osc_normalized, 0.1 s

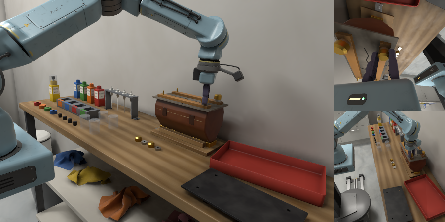R 587 -269 184, 0 1 -100, -89 -45 -1, 23. Base. Camera -27 -654 350, 72 63 -28, 67 -74 5

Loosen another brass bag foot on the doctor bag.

[0.001, -0.002, -0.001, 0.000, 0.000, 0.017, 1.00, 0.000, 0.000, 0.000]
